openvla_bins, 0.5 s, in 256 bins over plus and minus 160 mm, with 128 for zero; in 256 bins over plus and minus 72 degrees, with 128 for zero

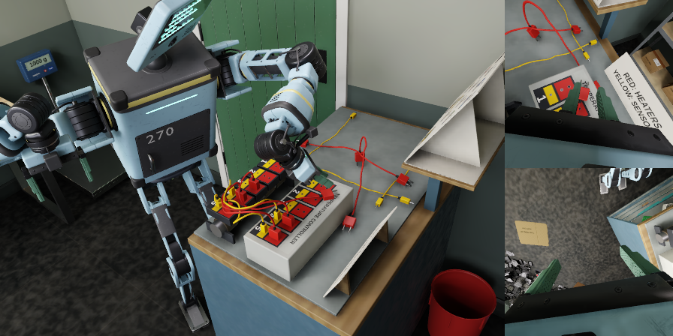R -464 44 1067, 11 79 60, 85 -39 36, 110. L 202 31 1190, 73 43 52, 23 57 -79, 30. Base. Camera 936, -11 -79 -60

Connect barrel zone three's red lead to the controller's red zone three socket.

128 128 128 128 128 128 255 128 130 130 128 128 128 69 128 128 128
